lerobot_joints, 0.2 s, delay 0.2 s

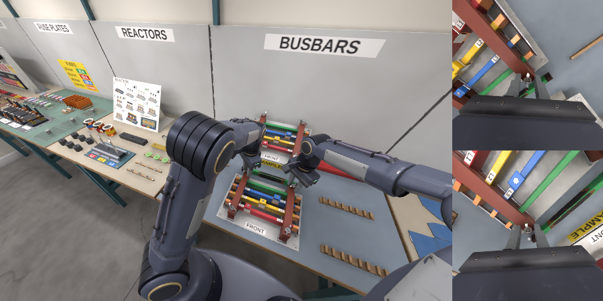R joints -6 36 21 90 -32 69 -98, 482 -92 78, 0 1 -100, 68 74 0, 28. L joints -47 40 -43 91 7 62 141, 483 109 79, 0 0 -100, 71 70 0, 28. Torso joints 453. Base. Camera 49 31 617, 67 28 -69, 39 -92 0
{"right_j1.pos": -5.5, "right_j2.pos": 35.6, "right_j3.pos": 21.1, "right_j4.pos": 89.9, "right_j5.pos": -32.5, "right_j6.pos": 68.7, "right_j7.pos": -98.2, "right_grip.pos": 25, "left_j1.pos": -47.2, "left_j2.pos": 39.7, "left_j3.pos": -43.4, "left_j4.pos": 90.8, "left_j5.pos": 7.1, "left_j6.pos": 62.0, "left_j7.pos": 141.4, "left_grip.pos": 26, "t1.pos": 453.1, "forward.pos": 0.0, "left.pos": 0.0, "turn_left.pos": 0.0}

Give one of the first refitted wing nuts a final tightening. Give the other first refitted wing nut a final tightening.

{"right_j1.pos": -5.5, "right_j2.pos": 35.6, "right_j3.pos": 21.1, "right_j4.pos": 90.0, "right_j5.pos": -32.4, "right_j6.pos": 68.7, "right_j7.pos": -98.2, "right_grip.pos": 18, "left_j1.pos": -47.1, "left_j2.pos": 39.9, "left_j3.pos": -43.4, "left_j4.pos": 90.5, "left_j5.pos": 7.2, "left_j6.pos": 62.3, "left_j7.pos": 141.6, "left_grip.pos": 18, "t1.pos": 453.1, "forward.pos": 0.1, "left.pos": 0.0, "turn_left.pos": 0.0}
